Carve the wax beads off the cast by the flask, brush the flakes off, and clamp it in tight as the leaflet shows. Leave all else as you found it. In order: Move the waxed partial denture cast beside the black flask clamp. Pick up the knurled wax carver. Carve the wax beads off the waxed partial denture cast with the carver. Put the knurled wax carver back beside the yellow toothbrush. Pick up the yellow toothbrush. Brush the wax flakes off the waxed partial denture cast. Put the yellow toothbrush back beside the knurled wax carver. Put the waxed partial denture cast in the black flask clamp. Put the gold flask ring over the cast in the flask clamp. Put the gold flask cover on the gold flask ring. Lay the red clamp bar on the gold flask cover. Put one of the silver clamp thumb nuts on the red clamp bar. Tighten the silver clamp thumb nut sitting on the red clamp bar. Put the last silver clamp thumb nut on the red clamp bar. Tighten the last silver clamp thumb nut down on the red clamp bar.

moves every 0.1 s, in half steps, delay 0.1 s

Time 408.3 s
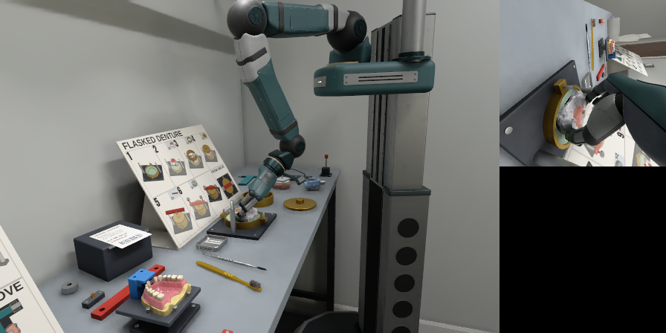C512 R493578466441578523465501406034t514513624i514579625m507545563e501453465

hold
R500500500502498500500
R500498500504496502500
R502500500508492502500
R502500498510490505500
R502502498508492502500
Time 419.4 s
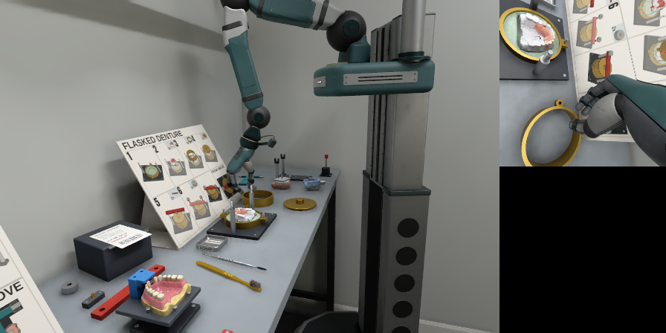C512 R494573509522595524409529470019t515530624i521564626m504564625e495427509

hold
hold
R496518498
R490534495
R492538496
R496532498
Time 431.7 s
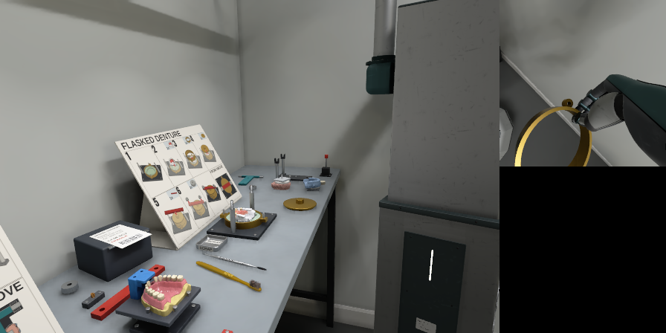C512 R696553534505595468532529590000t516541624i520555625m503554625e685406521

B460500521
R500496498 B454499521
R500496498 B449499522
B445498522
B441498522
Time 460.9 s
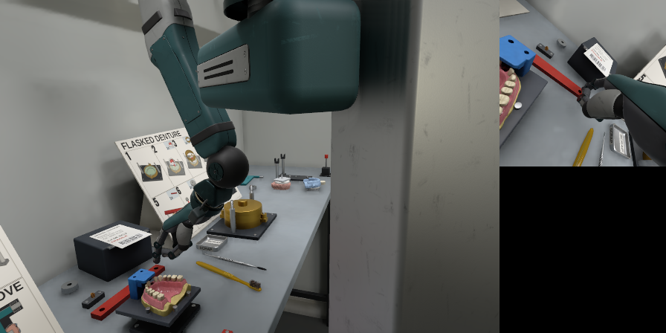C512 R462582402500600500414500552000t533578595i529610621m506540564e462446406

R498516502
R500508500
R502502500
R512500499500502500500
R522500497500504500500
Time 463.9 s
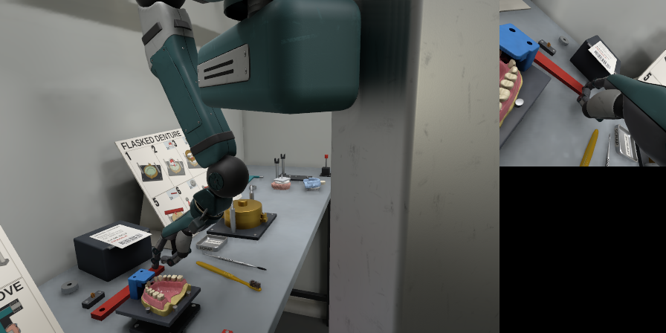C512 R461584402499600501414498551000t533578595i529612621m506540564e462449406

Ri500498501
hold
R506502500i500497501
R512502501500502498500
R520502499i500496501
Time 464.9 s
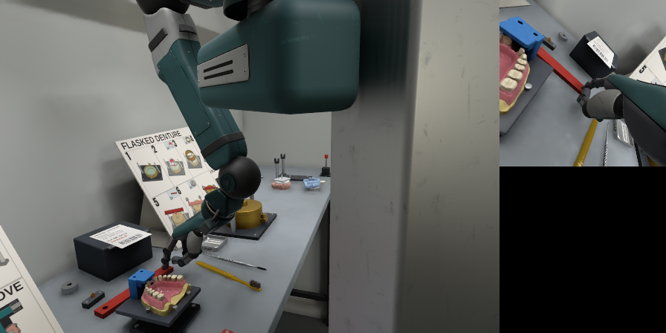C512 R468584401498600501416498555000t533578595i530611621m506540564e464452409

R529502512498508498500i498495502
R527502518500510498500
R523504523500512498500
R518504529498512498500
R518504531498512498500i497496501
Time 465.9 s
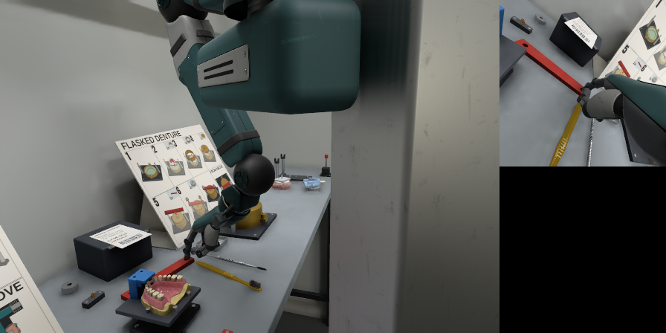C512 R475584408498600501425498566000t533578595i528609621m506540564e471453418

hold
R504504502
hold
hold
R496492496498496498500i500497502
R485480487498492498500
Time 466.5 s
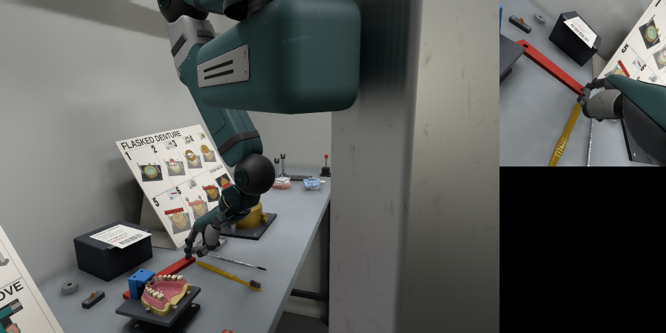C512 R475583408499600501424498565000t533578595i527607622m506540564e470452417

R462484472500482498500i501500500
R440494456500474500500i501503499
R431498446500470500500
R431500446500472500500i501502499
R448508457498478500500
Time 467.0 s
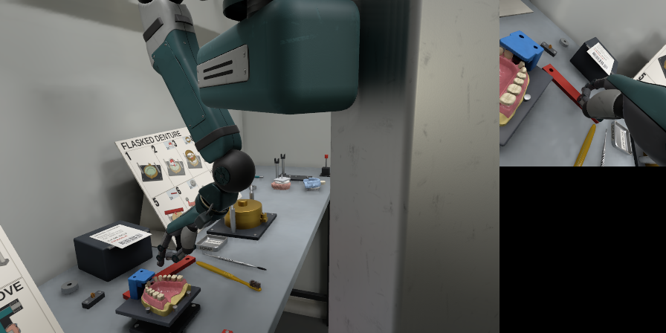C512 R461581398499600501412499547000t533578595i528609622m506540564e460447402

R468516472498488500500
R491518483
R507516490500498500500
R517510491
R523504489
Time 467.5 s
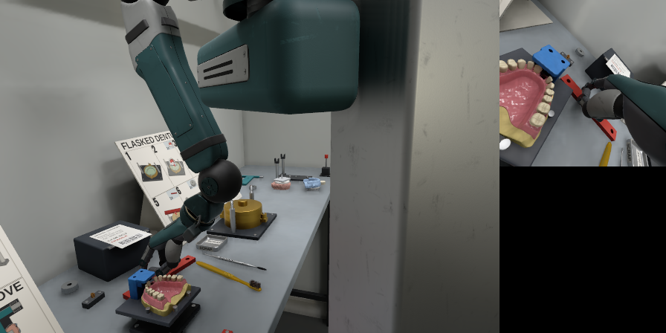C512 R459585393499600500409499541000t533578595i529611621m506540564e458450398

R527500490
R525498491500502500500
R514488497
R504478500
R498476502
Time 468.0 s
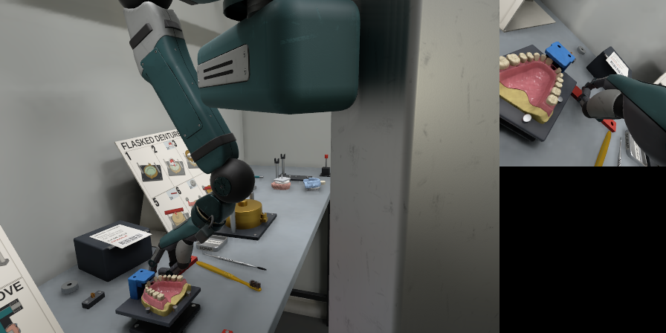C512 R463583391499600500409499542000t533578595i529610621m506540564e458450398

R496480500
R498488500
hold
hold
R500500500
R498498502
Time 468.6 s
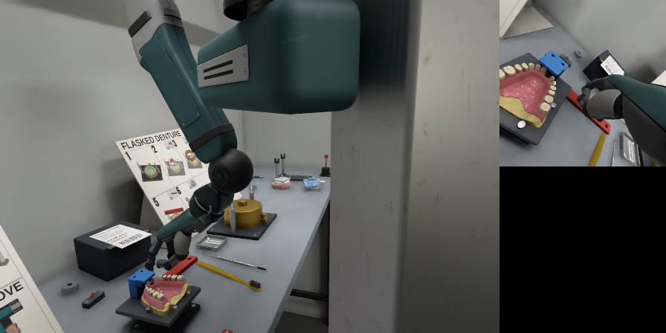C512 R463580392499600500409499542000t533578595i529610621m506540564e458447398

R491488518502502500500
R484480533502504498500
R482478535502504498500
R484480529502502498500
R491488518
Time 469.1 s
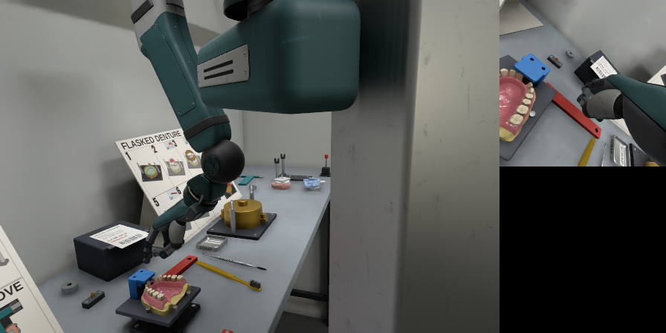C512 R459576398501600502410500544000t533578595i529610621m506540564e461440401

hold
hold
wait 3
R500502500
hold
hold
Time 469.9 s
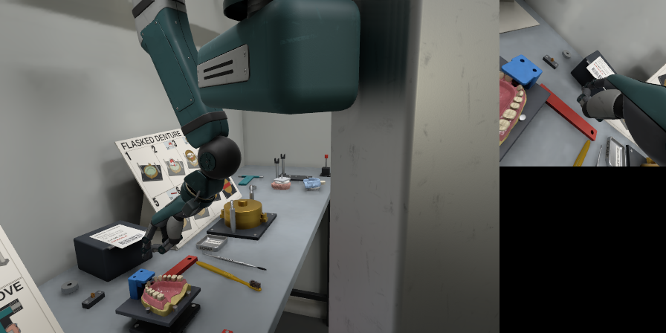C512 R459576399501600502410500544000t533578595i529610621m506540564e461439401

hold
Rt500499502i499500500
Rt499485515i496499501m500500502
Rt493453531i491498502m500501505
Rt488427527i489496502m501502507
Rt486430512m501501506
Rt488454499i495497501m500502505
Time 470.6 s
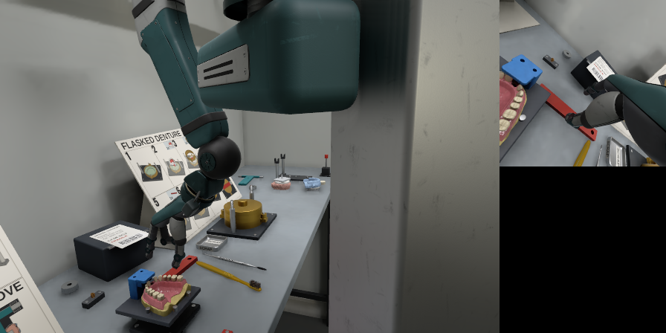C512 R459576399501600502410500544049t522510628i517606623m506542571e461439401

Rt493477495i498499500m500502504
hold
Rt499496499
hold
hold
hold
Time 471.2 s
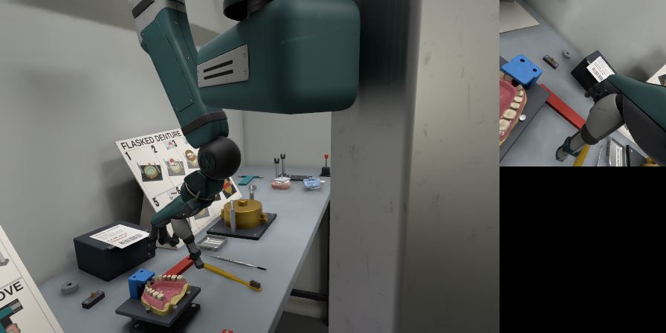C512 R459576399501600502410500544072t515488623i515605624m506544574e461439401

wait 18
R500502500t500508502i500485502
R498506502t500512501i500482497
R496508502t500514500i500485494
R496508502t500511497i501486483
R496508502t500510491i501489486
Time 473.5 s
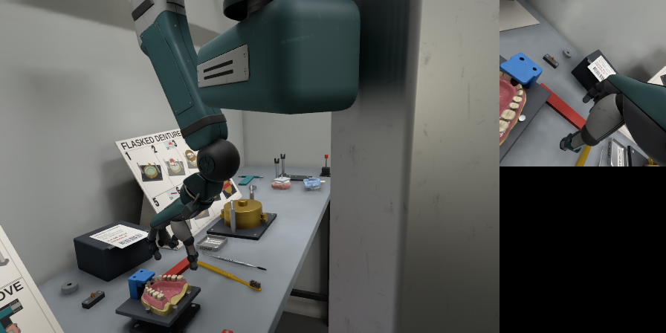C512 R458577399501600502410500544045t515503623i516582616m506544574e461440401

R496508502t501512483i501490491
R496508502t501509486i500497498
R496508502t500509493
R496508502t499504501i501494498m500500499
R498506502t500502499i500498500m499500500
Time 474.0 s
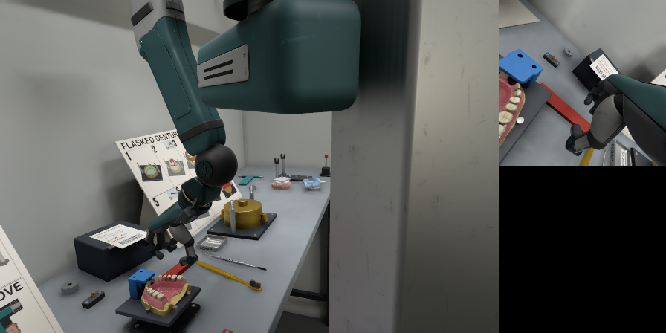C512 R457579400501600502410500544025t516518609i517573607m506544574e461442402

R498506502t500501498m499500500
R496508502t500500497m500500501
R496508502t500502499i500499500m501500500
R496508502t500509498i501492497m501500497
R496508502t501502500i500501500m500500499
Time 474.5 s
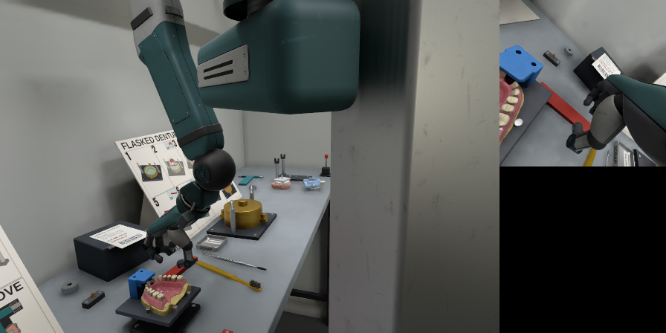C512 R456581400501600502410500544020t516522606i517569607m506544574e460444402

R496508502m500500501
R496508502
R498506502
R498504500
hold
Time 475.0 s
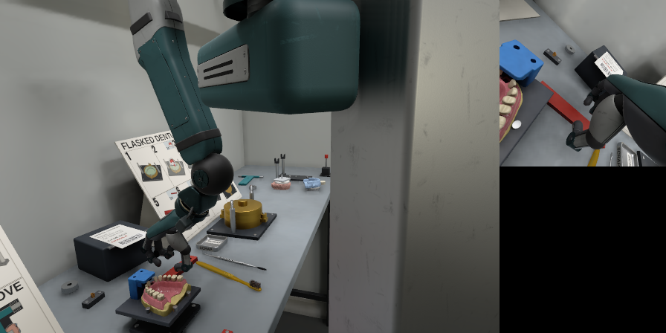C512 R455583401501600502410500544022t517521606i517572607m506544574e460446402

R500500500
hold
R500502500
R500514498
R500524498
R500528498
R500524500
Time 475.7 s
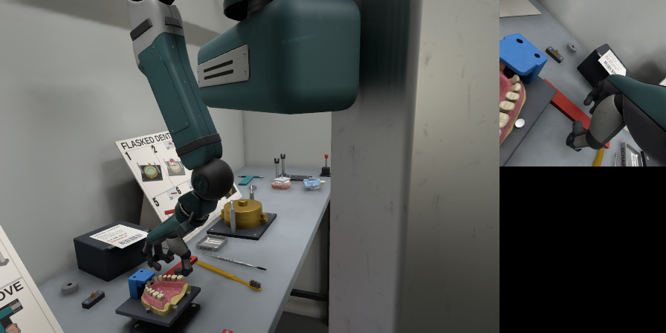C512 R455587400501600502410500544022t517521606i517573607m506544574e460450401

R500514500
hold
hold
Rt500505500i500495500
hold
hold
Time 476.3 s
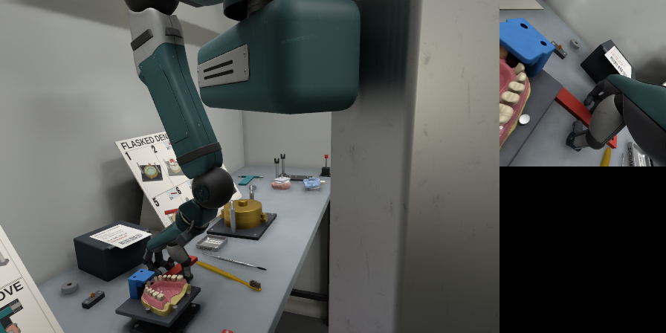C512 R454589400500600502410500544018t517524607i517570607m506544574e460452401

Rt500502500i500495501
hold
Rt500502500i500495500
R502502500t501503500i501495500
Rt500501500i500499500
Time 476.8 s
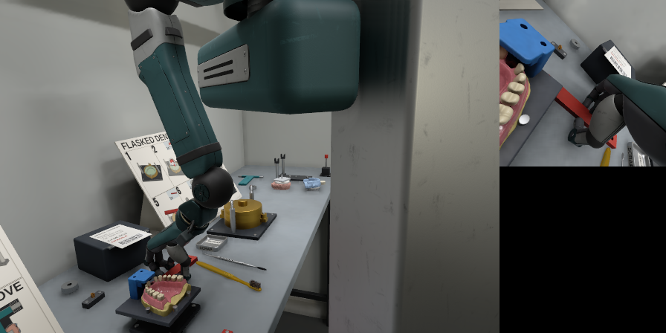C512 R455589400500600502410499544011t517528607i518563608m506544574e460452402

Rt500506497i501493497m500500498
Rt501513494i503486493m500500497
Rt502519491i504481489m500500497
Rm500500497
Rt502520490i503480488m500500497
Rm500500497
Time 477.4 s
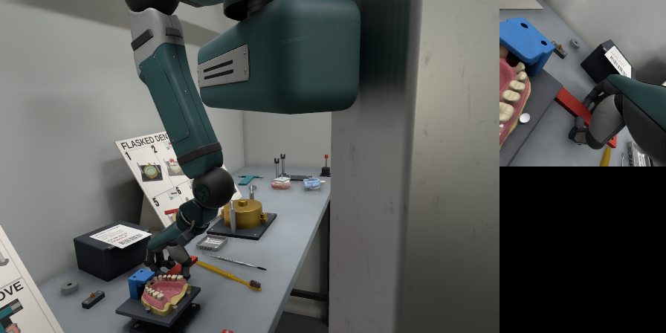C512 R455589400501600502410500544010t518529607i518563608m506544570e460452402

Rm500500497
hold
Rm500500497
R500496500
R500486500m500500497
R502478508500504500500
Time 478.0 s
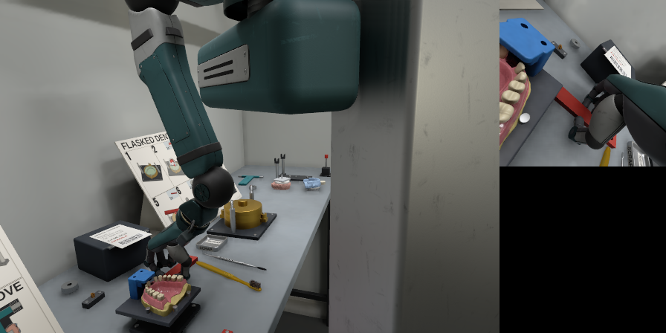C512 R455589400501600502410500544010t518529607i519563608m506544565e460451402

R507476520500508500500
R512480529500510500500m500501499
R512484533500510500500
R510490527500508500500
hold
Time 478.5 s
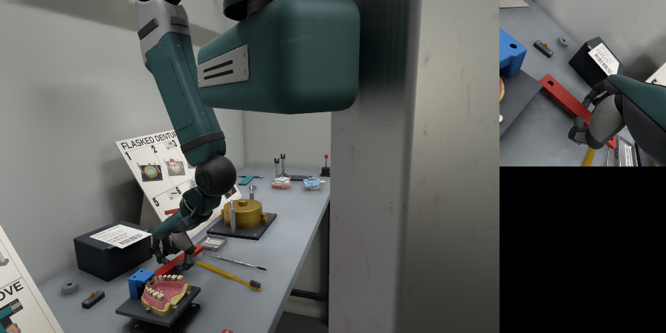C512 R457584406501600502414500550010t518529607i519563608m506545563e463446407

hold
hold
R508482506500504502500
R515464511502506504500
R519454513504506504500
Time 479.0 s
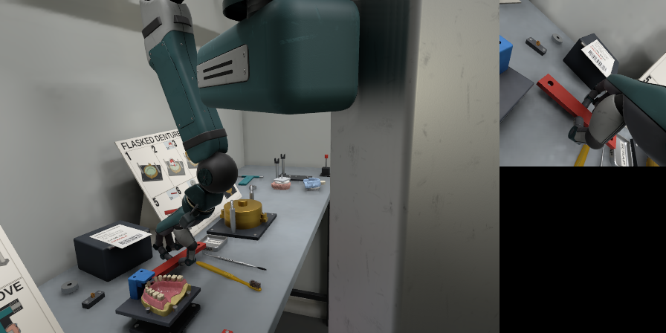C512 R458582408500600502415499553010t518529607i519563608m506545563e465443409

R519454515504506504500
R515450519504508506500
R511446521504508506500
R509444523506508506500
R509446523506506506500
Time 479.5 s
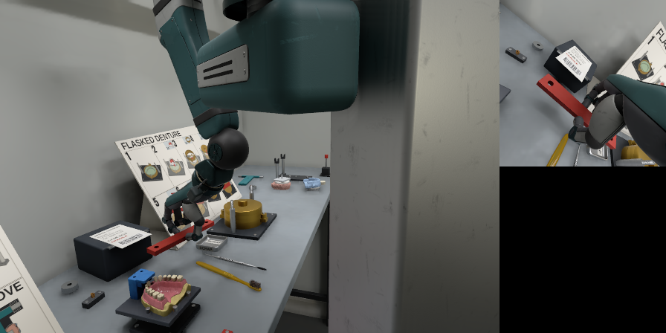C512 R462568413495600506419493558010t518529607i519563608m506545563e470432412

R507454518506506506500
R505464514
R504480508502502502500
hold
R500498500
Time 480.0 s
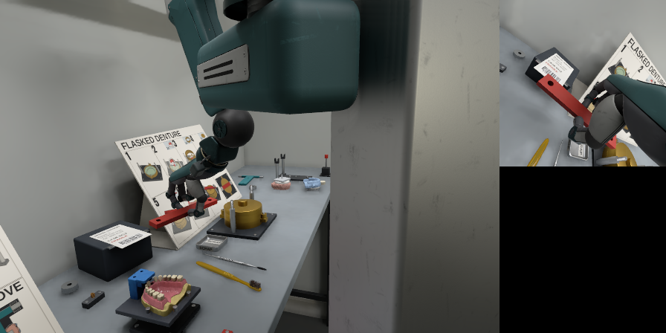C512 R463559416492599509422488561010t518529607i519563608m506545563e473426413

hold
B500500499
B498500494
B494500484
B490500473
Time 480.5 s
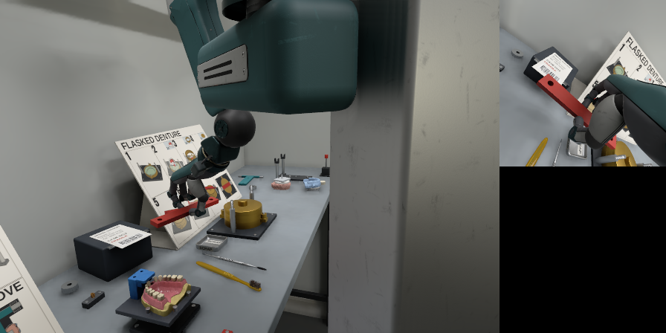C512 R465559418492599509423488563010t518529607i519563608m506545563e475426414

B486500463
R502498500 B482501454
B478501446
B476501441
B475501437
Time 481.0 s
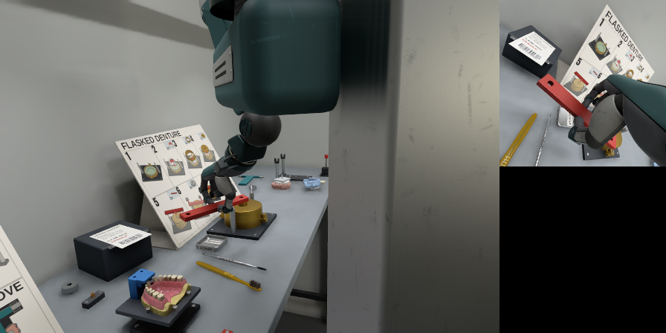C512 R484559422494599511438488577010t518529607i519563608m506545563e493426415

R502498500500502500500 B473501431
B472501428
B473501428
R500496498500500500500 B474501429
B475501433
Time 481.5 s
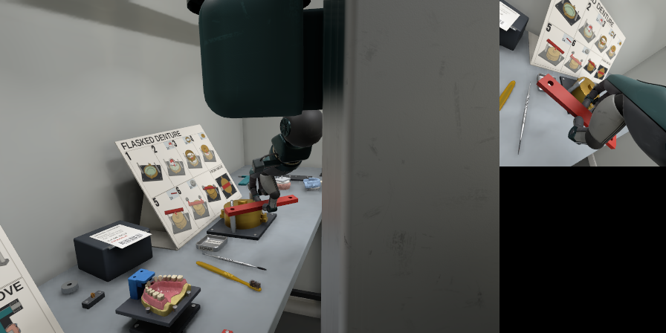C512 R510559420497599512462488592010t518529607i519563608m506545563e517426412

B477501437
B480501445
B483500452
B486500462
B490500471
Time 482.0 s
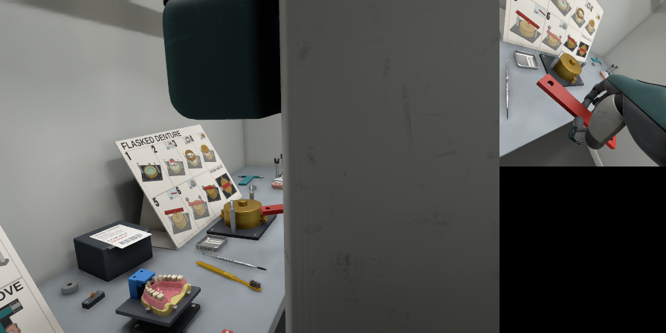C512 R527559414499599512481488597010t518529607i519563608m506545563e532426405

B494500482
R498500500
hold
hold
hold
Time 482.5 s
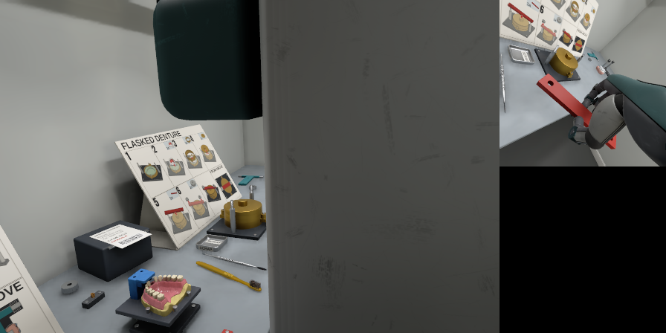C512 R529560413500599512484488598010t518529607i519563608m506545563e534426404

hold
hold
hold
hold
B504500500
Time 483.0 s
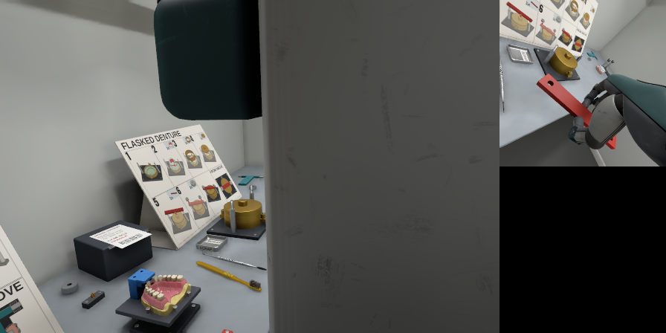C512 R529560413500599512484488598010t518529607i519563608m506545563e534426404

B511500498
B521500495
B531500492
B540499489
B548499487
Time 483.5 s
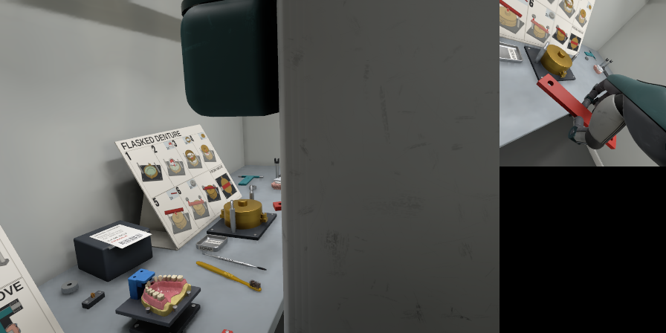C512 R535559425500599513485488598010t518529607i519563608m506545563e540426415

B554499487
B560499488
B565499486
B568499486
B570498486
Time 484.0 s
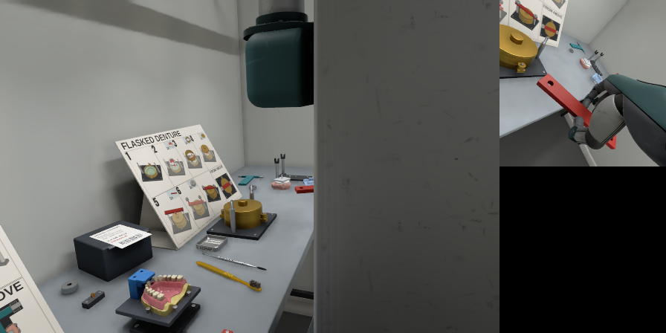C512 R553560455500599512490488599010t518529607i519563608m506545563e558426445

B570498487
B569499489
B566499490
B563499489
B557499489
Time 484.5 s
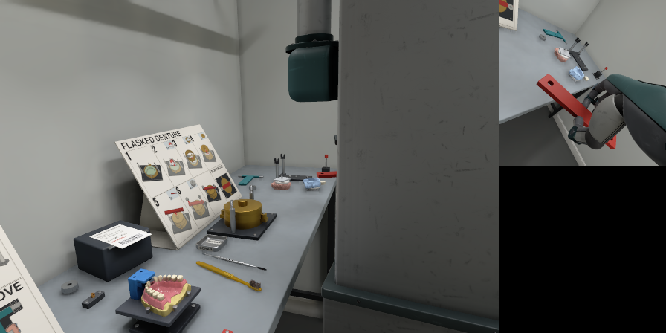C512 R574560488501599512494488599010t518529607i519563608m506545563e578426477

B551499491
B544499493
B536499495
B526499497
B517499498
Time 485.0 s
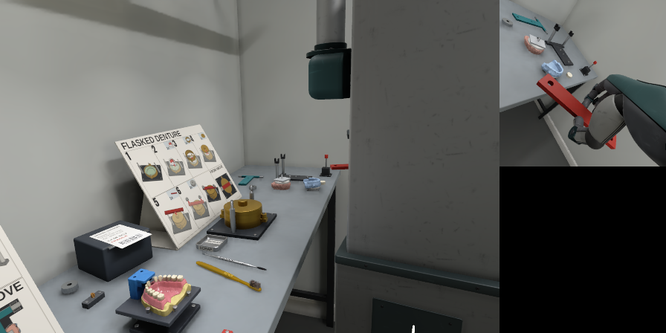C512 R588560507501599512497488599010t518529607i519563608m506545563e592426497

hold
hold
hold
hold
hold
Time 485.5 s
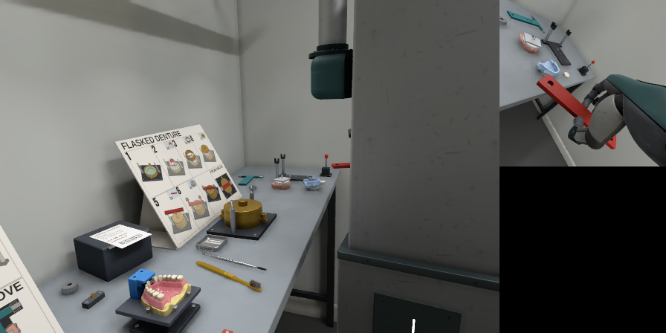C512 R589559508501599512497488599010t518529607i519563608m506545563e592426498

B500500500
B501500506
B502500516
B504500529
R498498500500500500500 B505500540
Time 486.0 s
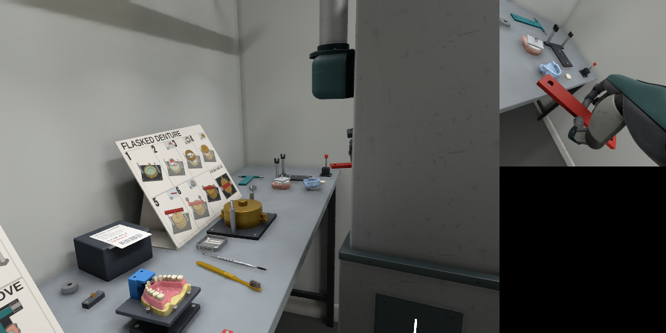C512 R585560509501599512493488599010t518529607i519563608m506545563e589426499

B507500551
B508500561
B509501568
B509501574
R498498500t501520489 B510501577
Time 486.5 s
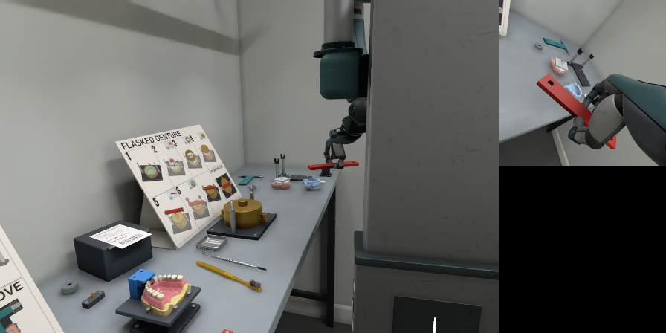C512 R563560510498599512471488595010t518529607i519563608m506545563e569426501

B511501579
B511501579
B510501578
B509501574
B509501567
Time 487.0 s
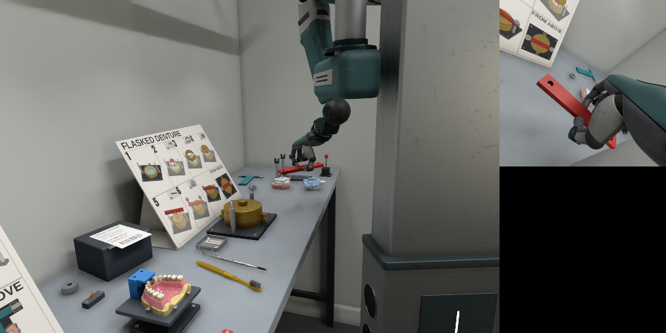C512 R536560504495599511445488583010t518529607i519563608m506545563e544426497

B508501559
R502498500 B507500550
B505500539
B504500527
B502500515
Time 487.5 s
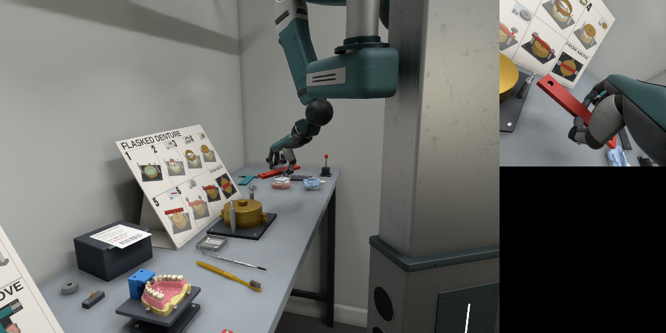C512 R521559497493599510432488572010t518529607i519563608m506545563e531426492

R502498502
hold
hold
hold
R479498479498490498500
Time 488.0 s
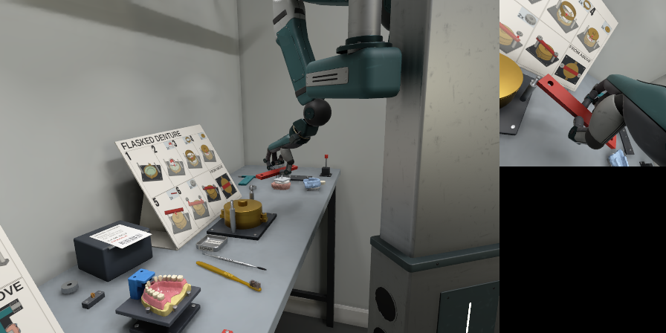C512 R521559497493599510431488572010t518529607i519563608m506545563e530426492

R458496458496480496500
R443496443494474494500
R436496436494472494500
R434496434494472492500
R434496432494470492500
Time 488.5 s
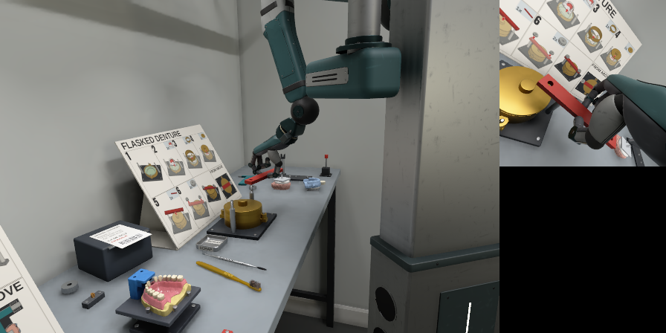C512 R507559483497600505416495555010t518529607i519563608m506545563e520422478

R434496432494472492500
R438498432494474494500
R451508445496480496500
R470518462498486498500
R487514479
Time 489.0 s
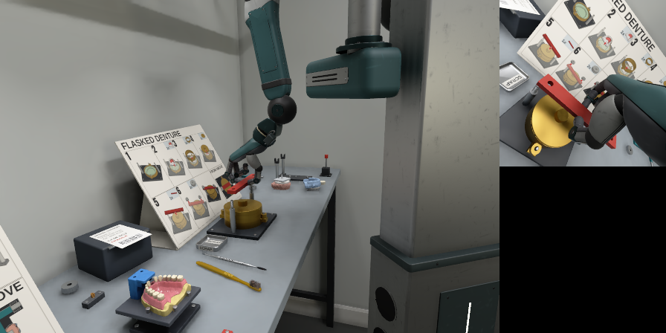C512 R493561468502600502407501536010t518529607i519563608m506545563e513420464

hold
hold
hold
R498504500
R498510500498502502500
